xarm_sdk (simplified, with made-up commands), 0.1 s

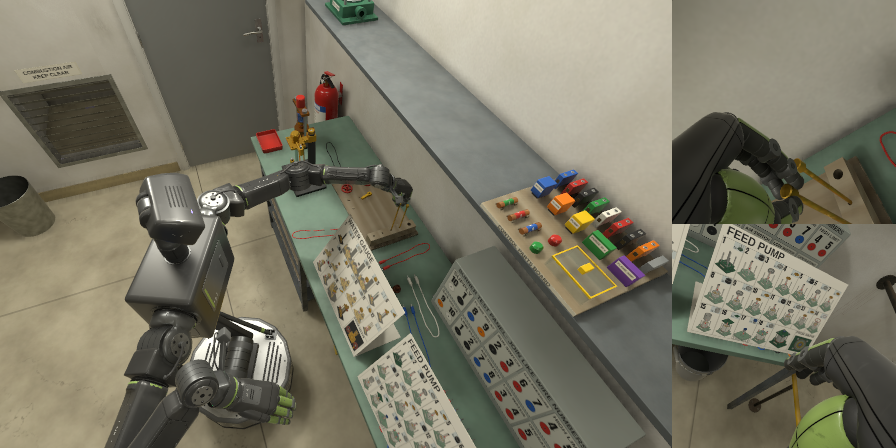R 305 -314 1205, -1 0 -100, 100 1 -1, 96, tips 15 -12 123, 21 106 124, 4 106 125, -13 107 122, -28 104 102. L 680 450 1062, 6 5 -100, -85 -52 -8, 3, tips 14 -37 124, 24 -54 125, 5 -55 125, -10 -40 59, -21 -40 53. Base. Camera 441 -472 2114, -1 60 -80, 100 6 4
right.set_servo_cartesian([304.8, -314.4, 1205.0, -179.6, 0.2, 90.3])
right.set_gripper_position(850)
right.move_thumb(15.0, -12.1, 123.1)
right.move_index(21.1, 105.7, 124.2)
right.move_middle(4.0, 106.3, 125.3)
right.move_ring(-12.5, 106.7, 121.6)
right.move_little(-28.1, 104.4, 102.2)
left.set_servo_cartesian([680.0, 450.1, 1062.0, -175.4, 0.9, -58.6])
left.set_gripper_position(23)
left.move_thumb(14.4, -36.9, 123.8)
left.move_index(23.8, -54.3, 125.3)
left.move_middle(5.3, -54.7, 125.0)
left.move_ring(-9.8, -40.1, 59.0)
left.move_little(-21.3, -39.8, 53.3)
base.move(0.0, 0.0, 0.0)

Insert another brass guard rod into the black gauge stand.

right.set_servo_cartesian([304.8, -314.6, 1204.9, -179.7, 0.2, 90.3])
right.move_thumb(14.9, -12.0, 123.1)
left.set_servo_cartesian([680.3, 449.6, 1088.7, -175.4, 0.9, -58.6])
left.set_gripper_position(0)
left.move_thumb(16.9, -55.3, 116.8)
left.move_index(21.3, -43.9, 120.7)
left.move_middle(5.6, -46.5, 120.4)
left.move_ring(-9.8, -41.1, 56.8)
left.move_little(-21.2, -40.7, 52.0)
base.move(0.0, 0.1, 0.0)
